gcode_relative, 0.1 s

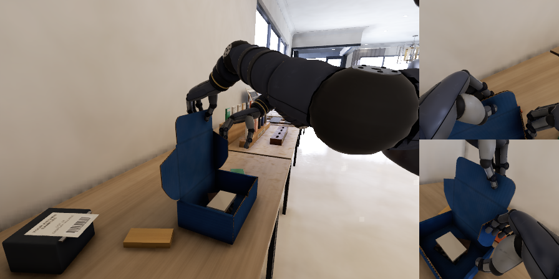R 558 -26 1035, 7 44 -89, 95 23 19, 52, tips 15 12 124, 21 78 126, 4 81 126, -12 82 122, -28 84 109. L 651 27 1124, 10 -36 -93, -97 16 -17, 0, tips 15 -39 124, 23 -51 125, 4 -50 125, -13 -50 122, -28 -51 110. Base. Camera 456 640 1228, 27 -93 -26, -96 -28 0

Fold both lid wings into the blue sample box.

T1 G91 G1 X1.4 Y-12.2 Z-0.1 A0.0 B0.0 C0.0 S53.0
T1 M100 (index) 0.5 1.3 -0.1
T2 G91 G1 X0.0 Y0.0 Z0.0 A0.0 B0.0 C0.0 S0.3
